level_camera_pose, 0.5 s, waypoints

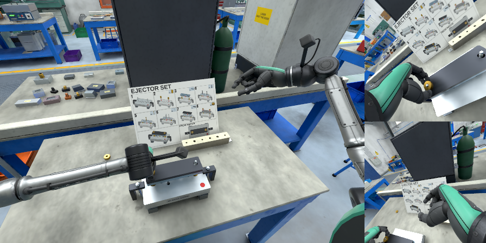R 187 273 489, -82 54 -16, -18 0 98, 16, tips 15 25 124, 15 68 125, 6 44 74, -10 40 66, -22 39 60. L -106 491 320, 0 100 0, 28 0 -96, 23, tips 15 -28 125, 24 -66 126, 6 -64 126, -10 -40 65, -22 -39 60. Base. Head -15 39. Camera 637, 0 65 76, 100 -1 0
R547568372418554484482500598016t500500500i500500500m500500500r500500500l500500500 L474623330500600500528500404023t500500500i500500500m500500500r500500500l500500500 B500500500 E500500

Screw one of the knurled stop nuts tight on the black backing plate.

R547568372418554484482500598015i499500500 L474623330499600499502499400005t501485496i499510497m500508497r500500497l501500497 E500499
